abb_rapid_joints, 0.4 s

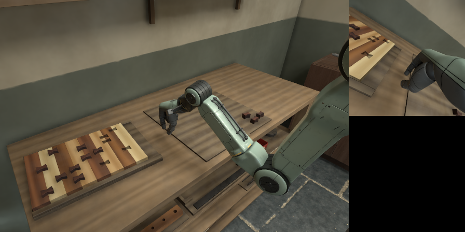R joints -5 8 122 -9 -89 18, 606 32 91, 10 6 -99, 96 -26 8, 8, tips 19 37 149, 21 75 150, 8 52 89, -13 48 79. Torso joints 600. Base. Camera 89 557 649, 56 -61 -56, -74 -67 0
MoveAbsJ [-4.6,8.1,121.8,-9.2,-88.8,18.2], vmax, fine, tool0;
g_MoveTo 8.0;
Set_thumb [19.4,36.7,148.6];
Set_index [20.7,75.4,150.0];
Set_middle [8.1,52.3,89.3];
Set_ring [-13.3,48.4,79.5];
Set_torso [600.4];
Set_base [0.0,0.0,0.0];

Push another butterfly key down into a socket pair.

MoveAbsJ [12.7,2.4,129.3,1.8,-90.6,3.1], vmax, fine, tool0;
g_MoveTo 8.5;
Set_thumb [19.3,36.4,148.6];
Set_index [20.1,75.1,149.9];
Set_middle [8.1,52.3,89.4];
Set_ring [-13.2,48.2,79.5];
Set_base [-0.1,0.0,0.0];
